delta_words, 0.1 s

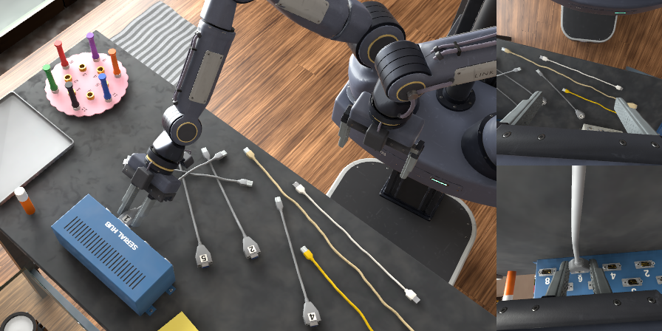R -224 1189 616, -49 65 -58, 76 0 -65, 30. L 238 934 607, 0 100 0, 85 0 -53, 110. Camera 2070, 2 85 53, 100 -2 0

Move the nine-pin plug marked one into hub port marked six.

R left 3 tipaway 0 close 29 L right 0 tipaway 0
